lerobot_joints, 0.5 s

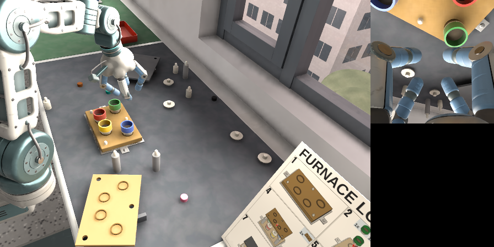R joints 49 -89 7 108 6 50 -40, 497 118 114, 25 12 -96, 24 95 18, 50, tips 0 -34 157, 35 0 157, 0 34 157, -34 0 157. Torso joints 586. Base. Camera 245 -673 667, 40 65 -64, 88 -48 6
{"j1.pos": 49.3, "j2.pos": -89.3, "j3.pos": 6.6, "j4.pos": 108.1, "j5.pos": 5.8, "j6.pos": 49.7, "j7.pos": -39.6, "grip.pos": 31, "thumb_x.pos": 0.0, "thumb_y.pos": -34.5, "thumb_z.pos": 156.9, "index_x.pos": 34.8, "index_y.pos": 0.0, "index_z.pos": 157.4, "middle_x.pos": 0.0, "middle_y.pos": 34.4, "middle_z.pos": 157.0, "ring_x.pos": -34.4, "ring_y.pos": 0.0, "ring_z.pos": 156.9, "t1.pos": 585.6, "forward.pos": 0.0, "left.pos": 0.0, "turn_left.pos": 0.0}

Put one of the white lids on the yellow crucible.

{"j1.pos": 33.0, "j2.pos": -59.2, "j3.pos": 33.5, "j4.pos": 71.1, "j5.pos": 0.8, "j6.pos": 73.2, "j7.pos": -49.5, "grip.pos": 31, "thumb_x.pos": 0.0, "thumb_y.pos": -34.5, "thumb_z.pos": 156.9, "index_x.pos": 34.4, "index_y.pos": 0.0, "index_z.pos": 157.3, "middle_x.pos": 0.0, "middle_y.pos": 34.0, "middle_z.pos": 157.0, "ring_x.pos": -33.9, "ring_y.pos": 0.0, "ring_z.pos": 156.8, "t1.pos": 584.6, "forward.pos": 0.0, "left.pos": 0.0, "turn_left.pos": 0.0}
